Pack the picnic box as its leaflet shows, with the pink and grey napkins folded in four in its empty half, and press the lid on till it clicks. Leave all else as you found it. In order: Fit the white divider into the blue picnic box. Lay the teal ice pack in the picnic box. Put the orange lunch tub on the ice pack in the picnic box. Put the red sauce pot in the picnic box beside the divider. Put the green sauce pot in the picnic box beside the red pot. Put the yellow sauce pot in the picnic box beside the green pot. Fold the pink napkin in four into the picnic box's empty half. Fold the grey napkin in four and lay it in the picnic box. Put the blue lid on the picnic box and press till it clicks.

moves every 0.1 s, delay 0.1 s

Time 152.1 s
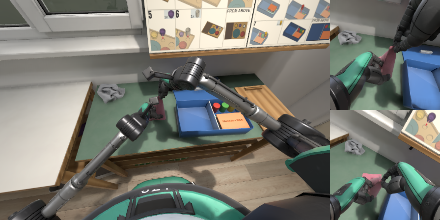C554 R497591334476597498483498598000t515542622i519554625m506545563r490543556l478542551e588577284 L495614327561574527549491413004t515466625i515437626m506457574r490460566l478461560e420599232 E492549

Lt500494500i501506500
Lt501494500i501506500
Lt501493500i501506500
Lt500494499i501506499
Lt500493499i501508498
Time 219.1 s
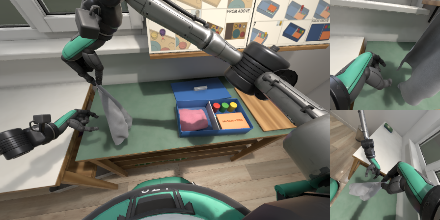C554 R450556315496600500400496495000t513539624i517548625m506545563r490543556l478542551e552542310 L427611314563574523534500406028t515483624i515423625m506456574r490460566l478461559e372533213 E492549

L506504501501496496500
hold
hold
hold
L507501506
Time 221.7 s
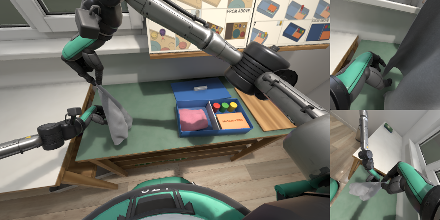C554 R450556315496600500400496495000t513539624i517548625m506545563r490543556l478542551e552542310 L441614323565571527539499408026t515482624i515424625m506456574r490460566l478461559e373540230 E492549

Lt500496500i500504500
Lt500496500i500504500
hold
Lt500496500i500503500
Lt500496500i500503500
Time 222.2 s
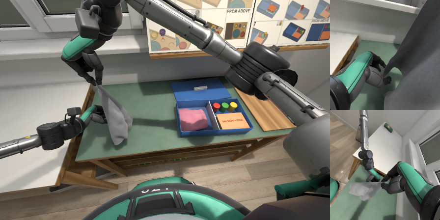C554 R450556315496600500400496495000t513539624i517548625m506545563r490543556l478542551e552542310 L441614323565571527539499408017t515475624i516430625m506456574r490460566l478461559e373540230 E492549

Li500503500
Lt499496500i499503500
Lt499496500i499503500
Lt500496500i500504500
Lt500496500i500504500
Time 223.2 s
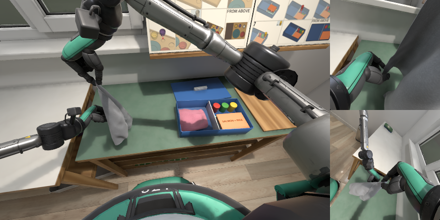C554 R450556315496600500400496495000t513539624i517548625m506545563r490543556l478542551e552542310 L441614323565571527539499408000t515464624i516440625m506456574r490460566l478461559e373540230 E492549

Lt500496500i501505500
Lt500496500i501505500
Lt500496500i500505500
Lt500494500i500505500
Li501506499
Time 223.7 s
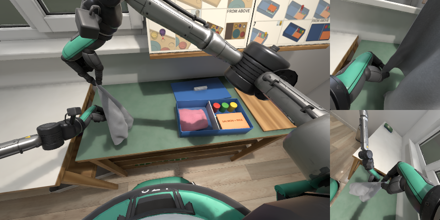C554 R450556315496600500400496495000t513539624i517548625m506545563r490543556l478542551e552542310 L441614323565571527539499408000t515460625i516445626m506456574r490460566l478461559e373540230 E492549

Lt500493499i501508498
Lt501489496i502511496m500500499r500500499
Lt502480493i504520492m500500497r500500497l501500497
Lt503474490i505526489
Lm500500497r500500497
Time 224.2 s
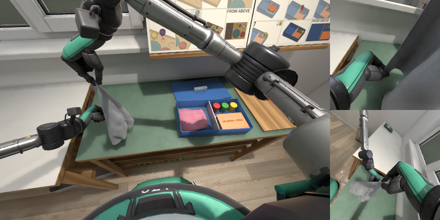C554 R450556315496600500400496495000t513539624i517548625m506545563r490543556l478542551e552542310 L441614323565571527539499408000t515459626i516446626m506456572r490460564l479461558e373540230 E492549

Lm500500497r500500497l501499497
Lm500500497r500500497
Lm500500497r500500497
Lm500500497r500500497l500500498
Lm500500497l500500498
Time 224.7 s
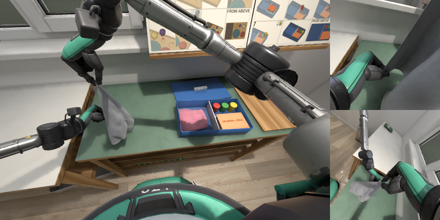C554 R450556315496600500400496495000t513539624i517548625m506545563r490543556l478542551e552542310 L441614323565571527539499408000t515459626i516447626m506456568r490460560l479460554e373540230 E492549

Lm500500497r500499498l500500498
Lm500500497l500499498
Lm500499498r499499498
Lm500499498r499499499
Ll500499500
Lr500498499l500499500
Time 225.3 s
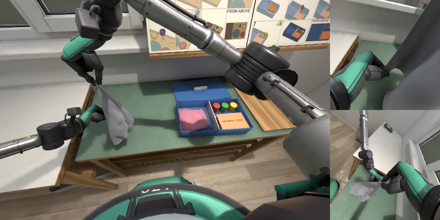C554 R450556315496600500400496495000t513539624i517548625m506545563r490543556l478542551e552542310 L441614323565571527539499408000t515459626i516447626m506455563r490459557l479459551e373540230 E492549

hold
hold
hold
hold
hold
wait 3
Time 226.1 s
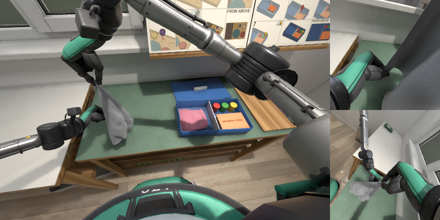C554 R450556315496600500400496495000t513539624i517548625m506545563r490543556l478542551e552542310 L441614323565571527539499408000t515459626i516447626m507455563r490457556l478458551e373540230 E492549

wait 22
Le500505496
hold
Le500508493
hold
Le501508493
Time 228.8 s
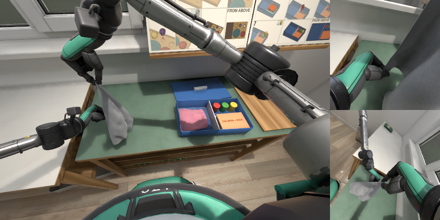C554 R450556315496600500400496495000t513539624i517548625m506545563r490543556l478542551e552542310 L441614324565571527539500408000t515459626i516447626m507455563r490457556l478458551e373542228 E492549

hold
Le501508494
hold
Le501508494
Le502509493
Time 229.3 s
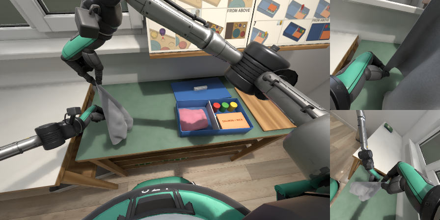C554 R450556315496600500400496495000t513539624i517548625m506545563r490543556l478542551e552542310 L441614323565571527539499408000t515459626i516447626m507455563r490457556l478458551e373546225 E492549

Le502510492
L501499499e502508494
Le502508494
L501500500e503511493
R500500499 L500500501500501501500e503511493
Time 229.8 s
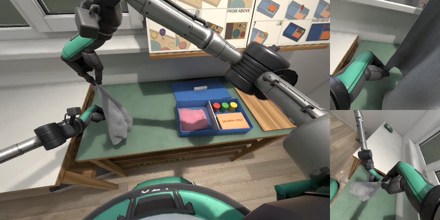C554 R450556315496600500400496495000t513539624i517548625m506545563r490543556l478542551e552542310 L441614323565571527539499408000t515459626i516447626m507455563r490457556l478458551e374550222 E492549

R497499497 L494496504499507503500e499497501
R493499495 L488492508499514506500
R491500494 L484489510499516507500
R491500494 L483488510499516507500
R491500494 L484488510499517507500
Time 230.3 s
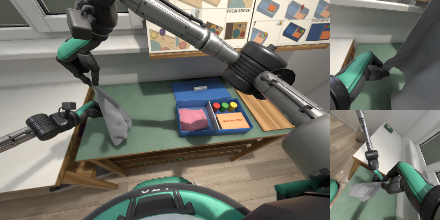C554 R448556314496600500400496495000t513539624i517548625m506545563r490543556l478542551e550541310 L437612326563576516524501403000t515459626i516447626m507455563r490457556l478458551e374548224 E492549

R491500493 L486487511499518508500
R491500493 L488487511499518508500
R492500494 L488486511499518507500
R491500493 L489485511501518507500t502474490
R491500493 L490483512503518507500
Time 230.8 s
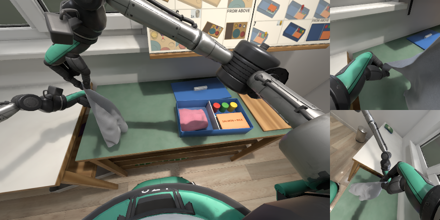C554 R443556310496600500400496495000t513539624i517548625m506545563r490543556l478542551e546541309 L429606331555584496494500400000t515459626i516447626m507455563r490457556l478458551e374547230 E492549

R491500493e493495500 L491482513504518508500
R491500493 L492481513504518508500
R491500494 L493481513504518508500
R491501494 L493480514505517507500
R491501493 L494481514505517507500
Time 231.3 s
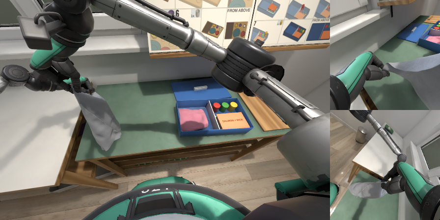C554 R438556307496600499400496495000t513539624i517548625m506545563r490543556l478542551e542539309 L424596337539591487461503408000t515459626i516447626m507455563r490457556l478458551e377551239 E492549

R491501493 L494480513504517508500
R492501493 L495479512504517508500
R492501493 L496478511505517507500
R491501494 L496476510506517506500
R491502494 L496474510507517505500
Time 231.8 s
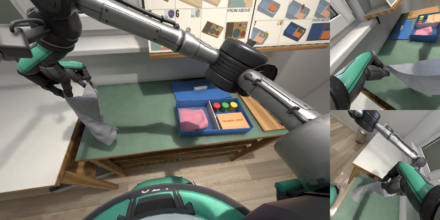C554 R434557303496600499400496495000t513539624i517548625m506545563r490543556l478542551e538539308 L420586343522596485434504425000t516459626i516447626m507455563r490457556l478458551e381551252 E492549

R491502493 L497473509507517504500e508489519
R491502494e494493499 L498472507507518504500
R491502494e494490499 L499472507508518504500
R491503494e494491499 L499472507508517504500
R491503494e494492499 L498471507507517504500
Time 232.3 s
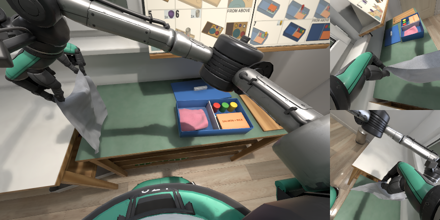C554 R429559300497600499400496495000t513539624i517548625m506545563r490543556l478542551e534537307 L418572348511599493414506450000t515460626i516448626m507455563r490457556l478458551e386546262 E492549

R491503494e494492499 L498472507507517504500
R494501496 L499480505505512503500
L500491502
R500500500 L500498500500501500500
hold
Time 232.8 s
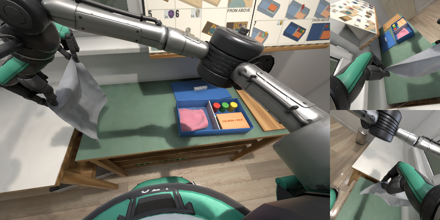C554 R425560298496600499400496495000t513539624i517548625m506545563r490543556l478542551e532534307 L417561351505600502404505472000t515460626i516448626m507455563r490457556l478458551e390540269 E492549

hold
hold
hold
hold
hold
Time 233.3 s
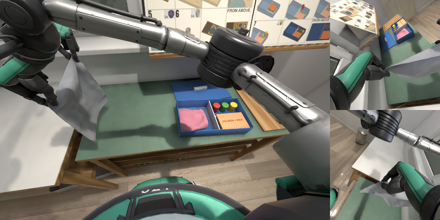C554 R425560298496600499400496495000t513539624i517548625m506545563r490543556l478542551e532534307 L417561351505600502404505472000t515460626i516448626m507455563r490457556l478458551e390540269 E492549

L500500499
hold
hold
hold
hold
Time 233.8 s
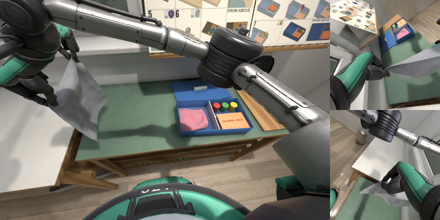C554 R425560298496600499400496495000t513539624i517548625m506545563r490543556l478542551e532534307 L417561351505600502404505472000t515460626i516448626m507455563r490457556l478458551e390541269 E492549

hold
hold
hold
R496510498500501500500e500495500 L496510500
R493520497500503500500e499493500 L493520500500498500500
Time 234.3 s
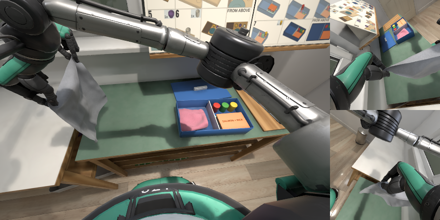C554 R425560298496600499400496495000t513539624i517548625m506545563r490543556l478542551e532534307 L417561351505600502404505472000t515460626i516448626m507455563r490457556l478458551e390541269 E492549

R493525497500503500500e499495500 L492525500
R496525497500503500500e500501500 L495525501500498500500
R504523499 L505523502
R514520500500501500500 L514520502
R522517502 L522516503
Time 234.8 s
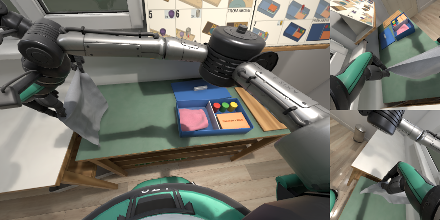C554 R424573297497600500400497500000t513539624i517548625m506545563r490543556l478542551e533533307 L416574352505600501405506469000t515460626i516448626m507455563r490457556l478458551e390545267 E492549

R526514503 L526514504
R528512504 L529512504
R530512504 L530512504
R531513504e531504503 L531513504
R532515504 L532515504
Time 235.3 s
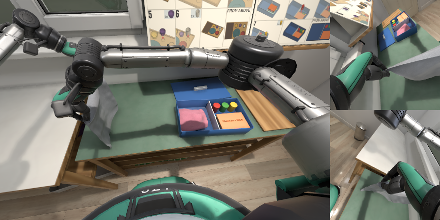C554 R438581299496600500400496500000t513539624i517548625m506545563r490543556l478542551e546538310 L430581354505600501405505469000t515460626i516448626m507455563r490457556l478458551e392550268 E492549

R532518504 L532517504
R532521504 L532521504e509507506
R532523504 L532523504
R532524504 L531524504
R530526504 L530525504
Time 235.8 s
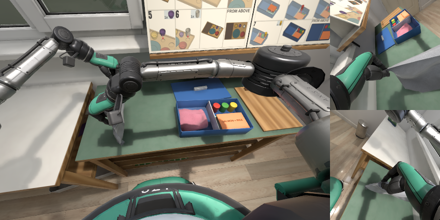C554 R455591301496600500400496500000t513539624i517548625m506545563r490543556l478542551e563542309 L447592356505600501405505469000t515460626i516448626m507455563r490457556l478458551e397554272 E492549

R529527504 L529526504
R529527503 L528527504
R528528503e526506491 L528528503
R528528503e524506490 L527528503
R527528504 L527528503501500501500
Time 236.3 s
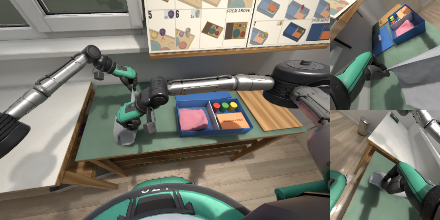C554 R470606303496600500400496500000t513539624i517548625m506545563r490543556l478542551e578548304 L463606359505600501405505469000t515460626i516448626m507455563r490457556l478458551e405560276 E492549

R527527504 L526527504
R527527503 L526527503
R526527503 L526526503
R525527503 L526526503
R524523503 L524522503
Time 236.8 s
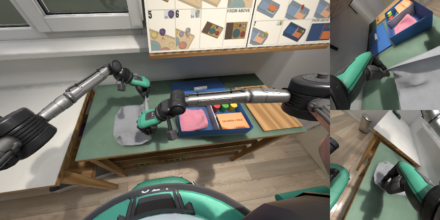C554 R484620305496600500400496500000t513539624i517548625m506545563r490543556l478542551e590552298 L476621361504600501405505469000t515460626i516448626m507455563r490457556l478458551e416566279 E492549

R524519503 L523519503
R523517503 L522516503
R521514503 L521514503
R513509501 L513508501
hold
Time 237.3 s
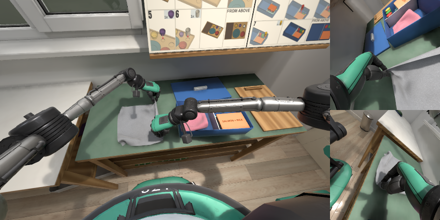C554 R496630307496600500400496500000t513539624i517548625m506545563r490543556l478542551e598553292 L488630362505600501405505469000t515460626i516448626m507455563r490457556l478458551e427569282 E492549

R500500500 L499500500
hold
hold
hold
hold
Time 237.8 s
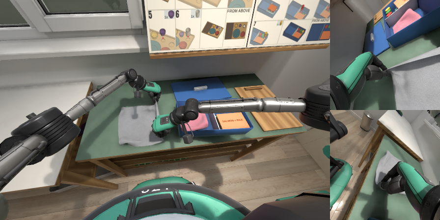C554 R496630307497600500400497500000t513539624i517548625m506545563r490543556l478542551e599554291 L488631362505600502405505469000t515460626i516448626m507455563r490457556l478458551e429569282 E492549

hold
hold
R486490497e491496508 L488489498e485495498
R472480495 L476479496e472493495
R464477494 L467475494e468493492
R462480493 L465479494e470494490
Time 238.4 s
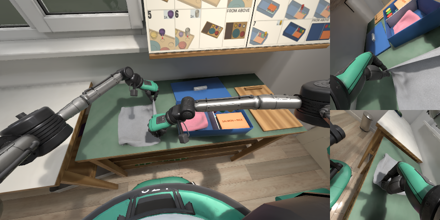C554 R491626306496600500400496500000t513539624i517548625m506545563r490543556l478542551e594553294 L483626361504600502405505469000t515460626i516448626m507455563r490457556l478458551e422567281 E492549

R459484492 L462483493
R457489492 L460488493
R457494492 L459494493
R458499492 L461501493
R462507492 L465508493
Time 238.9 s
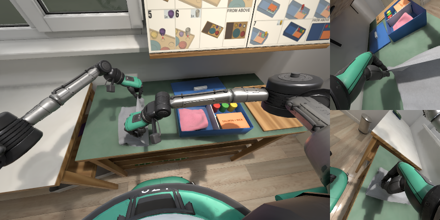C554 R469619302497600499400497500000t513539624i517548625m506545563r490543556l478542551e577555303 L464619358504600502405505469000t515460626i516448626m507455563r490457556l478458551e408565275 E492549

R467512493 L469513494
R471516494e470510500 L472516495
R473517495e472510499 L475518495
R476518495e475511497 L478518496
R479519495e479511495 L481518496
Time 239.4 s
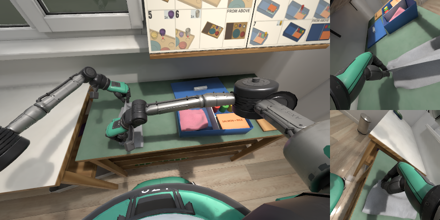C554 R452625299497600499400497500000t513539624i517548625m506545563r490543556l478542551e560561304 L447626355505600502405505469000t515460626i516448626m507455563r490457556l478458551e403567269 E492549

R483517496 L485516497
R486516497 L488516497
R492511498 L493510498
L497503500500500500500
hold
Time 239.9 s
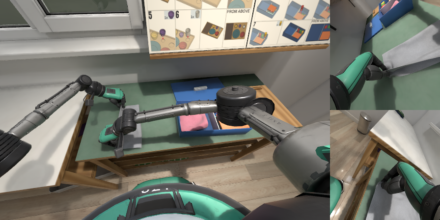C554 R443634297497600499400497500000t513539624i517548625m506545563r490543556l478542551e550566302 L440634353505600502405505469000t515460626i516448626m507455563r490457556l478458551e403569268 E492549

hold
hold
hold
hold
Rt504519493i503482492 Lt502474490
Rt504511496i502491496m500500502r499499502l500499501 Lt501484494i503514494m500501503r500501502l500501501
